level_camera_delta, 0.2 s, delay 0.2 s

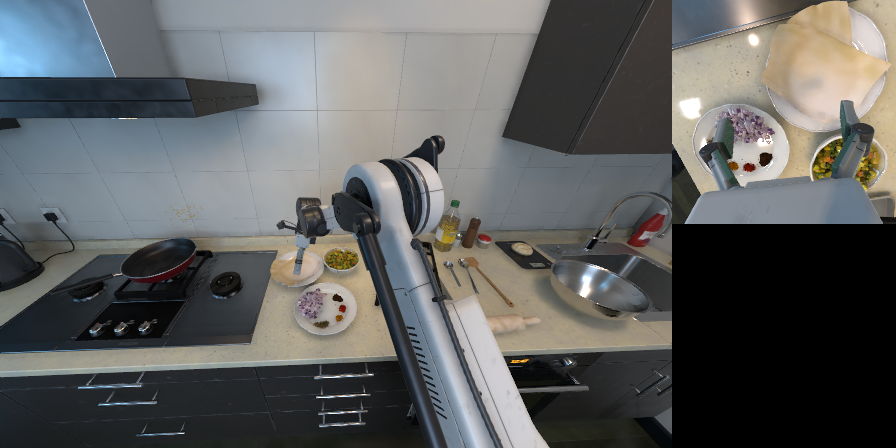R -147 594 705, -21 98 3, 2 -2 100, 126. Base. Camera 726, 0 51 86, 100 0 0

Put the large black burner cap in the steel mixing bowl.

R377497491499496485500
